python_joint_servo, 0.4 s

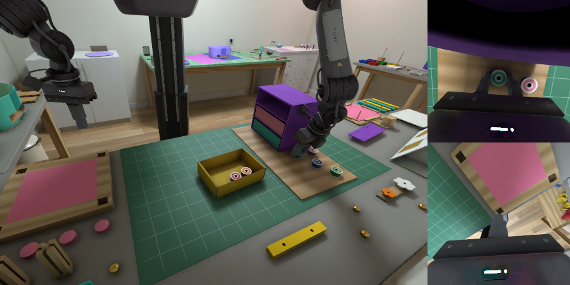R joints 44 51 -69 112 -84 -32 149, 357 -195 162, 0 0 -100, -10 -100 0, 0. L joints 62 62 -124 60 -45 22 -61, 298 526 23, -25 -12 -96, -40 92 -1, 35. Torso joints 915. Base. Camera 879 157 455, -83 6 -56, 4 100 5
right.servo_j([0.766, 0.891, -1.207, 1.950, -1.465, -0.553, 2.606])
right.gripper.move(0.000)
left.servo_j([1.085, 1.074, -2.169, 1.043, -0.783, 0.382, -1.060])
left.gripper.move(0.035)
torso.move(0.915)
base.move(0.000, 0.000, 0.000)

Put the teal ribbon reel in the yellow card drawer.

left.servo_j([1.133, 1.117, -2.169, 1.100, -0.821, 0.358, -1.072])
left.gripper.move(0.030)
